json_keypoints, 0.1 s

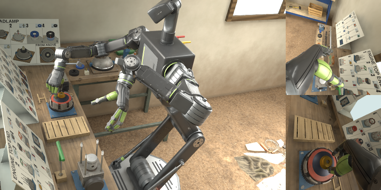R 511 -209 108, -1 -1 -100, 59 81 -1, 22, tips 11 20 124, 15 71 125, 6 43 74, -10 40 66, -21 39 60. L 478 388 429, 79 -3 -61, 19 -94 29, 96, tips 15 12 123, 21 -106 124, 4 -106 125, -13 -107 122, -28 -104 102. Base. Camera 807 1262 1186, -40 -72 -57, -91 40 14
{"right": {"points": [512.5, -207.7, 228.3, 498.6, -225.8, 108.6, 523.5, -191.9, 108.0], "thumb": [11.3, 20.0, 124.1], "index": [15.3, 70.7, 125.3], "middle": [6.3, 43.4, 74.0], "ring": [-10.1, 40.1, 65.8], "little": [-21.0, 39.4, 59.6]}, "left": {"points": [382.9, 391.0, 502.3, 488.9, 333.1, 445.9, 467.0, 442.0, 412.3], "thumb": [15.0, 12.0, 123.1], "index": [21.1, -105.7, 124.2], "middle": [4.0, -106.2, 125.3], "ring": [-12.6, -106.9, 121.5], "little": [-28.2, -104.4, 102.2]}, "base": [0.0, 0.0, 0.000]}

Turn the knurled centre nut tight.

{"right": {"points": [478.1, -194.8, 229.2, 465.1, -211.8, 109.4, 488.8, -179.5, 108.9], "thumb": [15.3, 22.0, 124.2], "index": [15.3, 71.7, 125.3], "middle": [6.2, 43.5, 74.1], "ring": [-10.2, 40.1, 65.7], "little": [-21.1, 39.4, 59.4]}, "left": {"points": [379.4, 391.3, 503.5, 485.5, 333.3, 447.5, 463.7, 442.2, 413.8]}, "base": [0.1, -0.2, -0.001]}
